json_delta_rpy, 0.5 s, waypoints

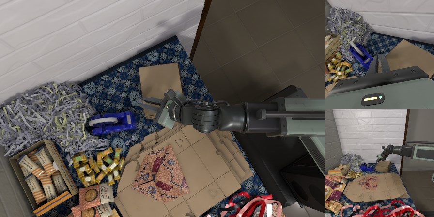R 492 617 119, 59 45 -67, 57 -82 -4, 12. Camera 316 651 988, 15 -9 -99, -50 -87 0

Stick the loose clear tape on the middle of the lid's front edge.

{"arm": {"position": {"x": 6.8, "y": -55.4, "z": -1.8}, "rotation": {"roll": -4.5, "pitch": -2.8, "yaw": -32.1}, "grip": 0.10}}
